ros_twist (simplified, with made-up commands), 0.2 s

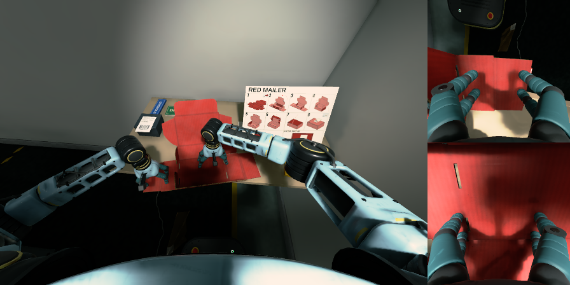R 483 6 15, 1 0 -100, -14 99 0, 112, tips 19 -66 131, 19 66 131, -19 66 131, -19 -66 131. L 378 246 41, 1 -3 -100, -14 99 -3, 66, tips 19 40 131, 19 -42 131, -19 -42 131, -19 42 131. Base. Head 0 52. Camera 126 1 618, 62 0 -79, 0 -100 0

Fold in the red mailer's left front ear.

right_twist: {linear: {x: 0.000, y: 0.000, z: 0.000}, angular: {x: 0.00, y: 0.00, z: 0.00}}
right_gripper: {position: 0.101}
right_thumb: {thumb_x: 0.000, thumb_y: 0.000, thumb_z: 0.000}
right_index: {index_x: 0.000, index_y: 0.000, index_z: 0.000}
right_middle: {middle_x: 0.000, middle_y: 0.000, middle_z: 0.000}
right_ring: {ring_x: 0.000, ring_y: 0.000, ring_z: 0.000}
left_twist: {linear: {x: 0.046, y: -0.031, z: 0.166}, angular: {x: 0.09, y: 0.02, z: 0.00}}
left_gripper: {position: 0.045}
left_thumb: {thumb_x: 0.000, thumb_y: -0.034, thumb_z: 0.000}
left_index: {index_x: 0.000, index_y: 0.030, index_z: 0.000}
left_middle: {middle_x: 0.000, middle_y: 0.030, middle_z: 0.001}
left_ring: {ring_x: 0.000, ring_y: -0.029, ring_z: 0.001}
cmd_vel: {linear: {x: 0.000, y: 0.000}, angular: {z: 0.00}}
head: {pan: 0.00, tilt: 0.00}
